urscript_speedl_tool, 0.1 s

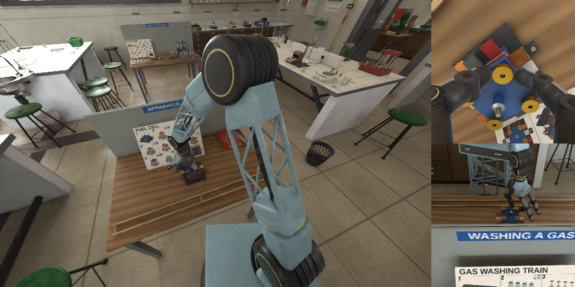R -171 751 485, 0 100 1, -94 0 33, 28, tips 0 -27 175, 30 113 166, 0 24 177, -30 112 167. Camera 1644, 0 73 69, 100 0 0

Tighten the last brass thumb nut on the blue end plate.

speedl(in_tool([0.007, 0.009, 0.000, -0.01, -0.01, -1.95]), a=5)
rq_move(203)
set_thumb([0.000, -0.022, 0.007])
set_index([0.000, 0.038, -0.029])
set_middle([0.000, 0.000, 0.000])
set_ring([0.000, 0.031, -0.037])
